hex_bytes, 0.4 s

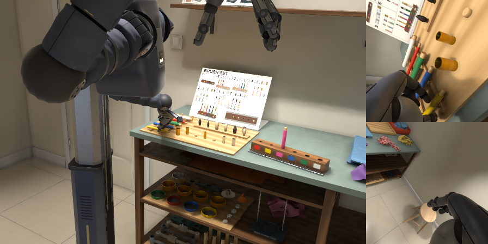R 87 62 598, 0 100 0, 100 0 -9, 96, tips 15 -12 123, 21 106 124, 4 106 125, -13 107 122, -28 104 102. L -88 612 1637, -43 86 26, -52 0 -85, 8, tips 15 -30 125, 15 -64 126, 6 -43 74, -10 -40 66, -21 -39 59. Base. Camera 643, 1 33 94, 100 -3 0

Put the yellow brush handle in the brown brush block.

8008008008008008000008008008008008008008008008008008008008008008008087FF80E800800800FE27FE7B67FF80E84A800800800800800800800800800800800800800
